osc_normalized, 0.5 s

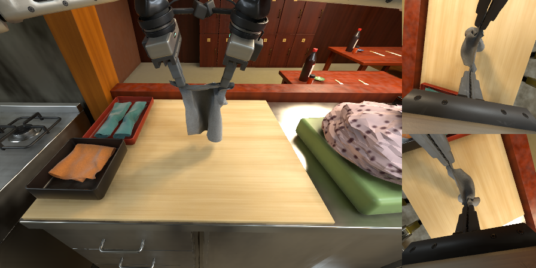R 543 -62 241, 25 19 -95, 96 -19 22, 2. L 547 53 241, 21 -23 -95, -97 3 -22, 2. Base. Head 0 40. Camera 125 0 415, 77 0 -64, 0 -100 0

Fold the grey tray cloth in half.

[0.001, 0.004, 0.002, 0.025, 0.055, -0.056, 0.95, -0.004, -0.012, 0.000, -0.022, 0.001, 0.045, 0.95, 0.000, 0.000, 0.000, 0.000, 0.000]
